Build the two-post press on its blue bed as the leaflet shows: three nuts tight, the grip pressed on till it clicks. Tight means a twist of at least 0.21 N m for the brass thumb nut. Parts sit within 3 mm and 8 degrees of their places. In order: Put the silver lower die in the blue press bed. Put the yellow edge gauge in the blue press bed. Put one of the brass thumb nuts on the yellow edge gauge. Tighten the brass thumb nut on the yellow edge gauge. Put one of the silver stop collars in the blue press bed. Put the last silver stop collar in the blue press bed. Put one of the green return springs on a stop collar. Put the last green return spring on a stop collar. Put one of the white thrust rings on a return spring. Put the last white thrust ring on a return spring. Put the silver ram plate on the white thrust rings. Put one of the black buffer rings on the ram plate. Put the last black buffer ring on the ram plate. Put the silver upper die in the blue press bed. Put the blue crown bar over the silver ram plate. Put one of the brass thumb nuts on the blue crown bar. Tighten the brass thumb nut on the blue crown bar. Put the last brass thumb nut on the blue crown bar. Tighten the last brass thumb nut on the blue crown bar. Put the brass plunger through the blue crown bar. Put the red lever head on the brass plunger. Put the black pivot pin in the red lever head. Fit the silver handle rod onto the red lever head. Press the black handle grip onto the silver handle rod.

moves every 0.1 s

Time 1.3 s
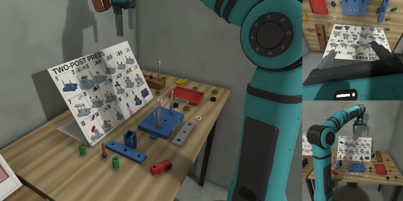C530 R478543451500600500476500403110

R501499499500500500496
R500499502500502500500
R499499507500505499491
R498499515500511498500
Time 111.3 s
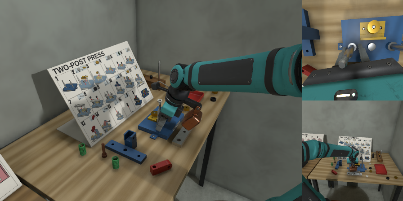C530 R511624416468594511534500594034

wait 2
R501487500
R501472500
R501452500
R501438499
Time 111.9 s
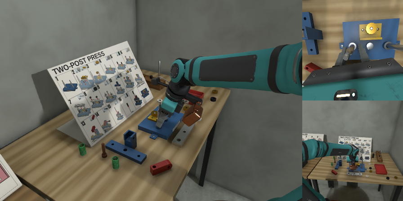C530 R511618416468594511534500594034

R500428499
R499427497500499500505
R489441485499494497500
R478462471498489494500
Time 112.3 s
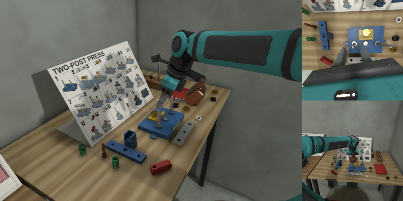C530 R510596415468594511532500595039

R468485458498484492500
R463500451498482491500
R461511449498481490500
R461516448498481490500
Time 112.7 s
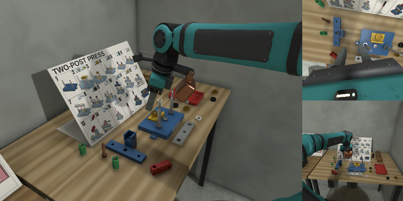C530 R501593403475597505518499598039

R461521449498481490500
R462523450499481490500
R462526451500481490500
R464528452500481490500
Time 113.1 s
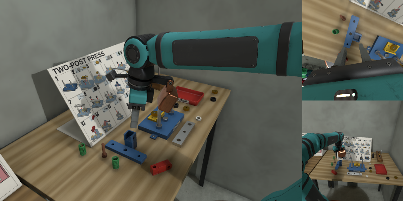C530 R487600386487599500496499600039

R465532454500482490500
R469535458500483491500
R476535468501486493500
R485532479500490496500
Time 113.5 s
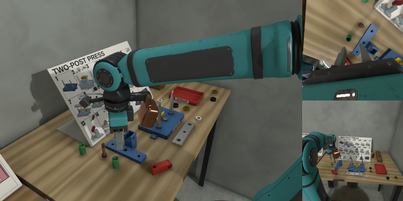C530 R476610373498600500477500597039

R493521489500495498500
R498512495
hold
hold
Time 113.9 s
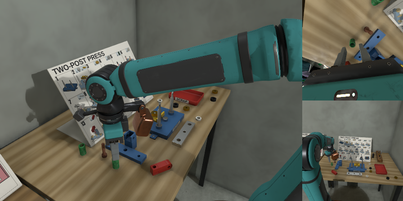C530 R474616371500600500473500596039

hold
hold
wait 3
R500509499
R500518500500499500500
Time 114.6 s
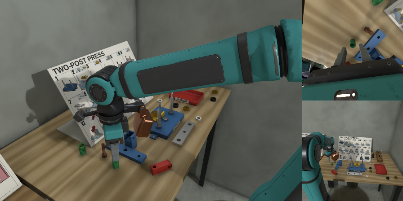C530 R474617370500600500473500596039

R500524500
R501522500
R501515500
hold
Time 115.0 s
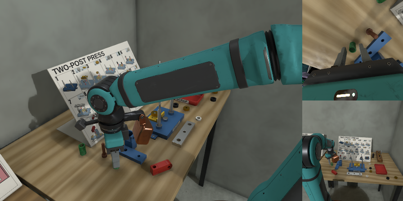C530 R474624371500600500472500596039

hold
R501500499500500500461
hold
hold
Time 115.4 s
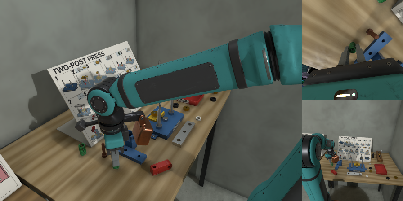C530 R474624370500600500472500596020

R501499500
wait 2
R501491500
R501481500
R501467500
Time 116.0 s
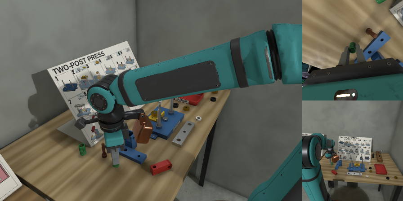C530 R474621371500600500472500596020

R501459499
R500461499
R500469499
R501481500
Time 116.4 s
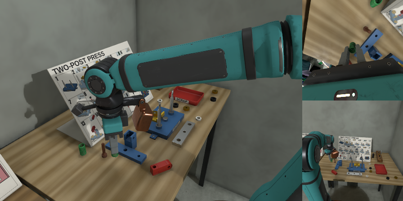C530 R474610370500600500472500596020

hold
R501496500
hold
hold
R506493507
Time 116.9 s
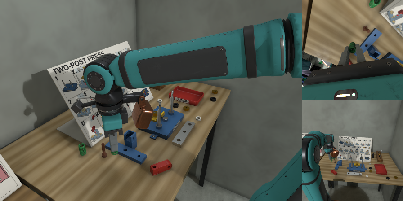C530 R474609370500600500472500596020

R513487515
R522478528
R530472538
R535469545
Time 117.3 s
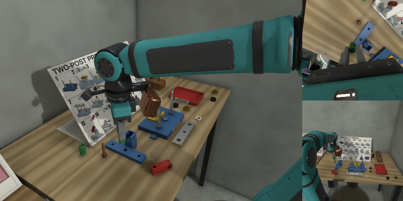C530 R481602379500600499472501596020

R539468548
R540470550501499500500
R541471551501498499500
R541473552501497499500
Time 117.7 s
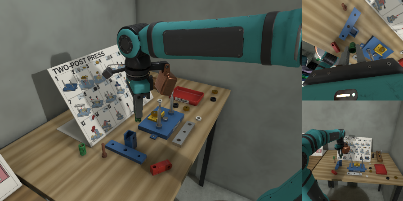C530 R491594392499600499471501596020

R542474553501496499500
R542478553501496499500
R541483551501496500500
R533494540
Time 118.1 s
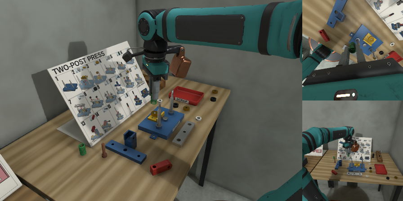C530 R506587411499600499467501594020

R523505528501498499500
R513508515
R506506507501499499500
hold
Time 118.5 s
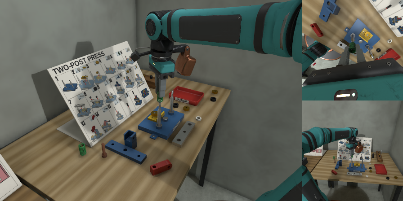C530 R510589416500600500465500594020

hold
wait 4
R501506500
R501513500
R501522500
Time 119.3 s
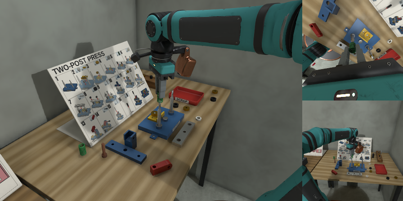C530 R510590416500600500465500594020

R501527499
R501525499
R501522499
R501524499
